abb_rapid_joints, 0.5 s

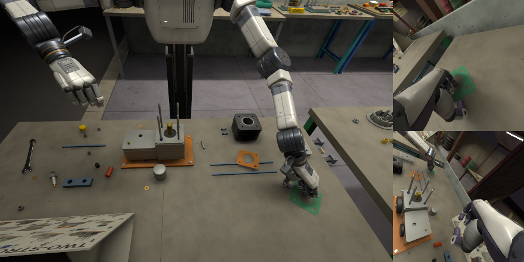R joints 80 72 -83 111 93 -43 -9, 543 -255 272, 13 12 -98, 70 69 17, 10, tips 18 30 106, 18 65 108, 6 44 74, -10 40 66, -22 39 59. L joints 56 26 -61 37 25 -57 78, 719 400 1, 4 -4 -100, -60 -80 1, 21, tips 17 -22 106, 17 -72 108, 6 -43 74, -10 -40 66, -21 -39 60. Torso joints 729. Base. Camera 992 -19 626, -69 10 -72, 9 99 5
T_ROB_R: MoveAbsJ [80.4,72.3,-82.7,110.5,93.3,-42.6,-9.4], vmax, fine, tool0;
T_ROB_R: g_MoveTo 9.7;
T_ROB_R: Set_thumb [17.6,29.5,105.9];
T_ROB_R: Set_index [17.7,64.6,107.7];
T_ROB_R: Set_middle [6.5,43.9,73.7];
T_ROB_R: Set_ring [-9.8,40.4,66.2];
T_ROB_R: Set_little [-21.5,39.4,59.0];
T_ROB_L: MoveAbsJ [55.5,25.7,-61.1,37.1,24.9,-56.5,78.0], vmax, fine, tool0;
T_ROB_L: g_MoveTo 20.9;
T_ROB_L: Set_thumb [17.0,-21.7,106.2];
T_ROB_L: Set_index [16.7,-71.9,107.7];
T_ROB_L: Set_middle [5.7,-43.3,74.1];
T_ROB_L: Set_ring [-9.5,-39.9,65.5];
T_ROB_L: Set_little [-21.3,-39.0,59.6];
Set_torso [728.8];
Set_base [0.0,0.0,0.0];

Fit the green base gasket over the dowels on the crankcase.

T_ROB_R: MoveAbsJ [80.4,72.2,-82.7,110.4,93.4,-42.6,-9.4], vmax, fine, tool0;
T_ROB_R: g_MoveTo 9.4;
T_ROB_R: Set_thumb [17.6,29.9,106.0];
T_ROB_R: Set_index [17.5,64.2,107.5];
T_ROB_R: Set_middle [6.4,44.1,73.6];
T_ROB_R: Set_little [-21.6,39.5,58.9];
T_ROB_L: MoveAbsJ [55.5,24.3,-61.1,33.9,24.6,-54.6,77.7], vmax, fine, tool0;
T_ROB_L: g_MoveTo 14.2;
T_ROB_L: Set_thumb [16.9,-26.7,106.0];
T_ROB_L: Set_index [16.8,-67.5,107.9];
T_ROB_L: Set_middle [5.7,-43.2,74.2];
T_ROB_L: Set_ring [-9.5,-39.8,65.5];
T_ROB_L: Set_little [-20.8,-38.8,59.2];
Set_base [0.0,0.1,0.0];
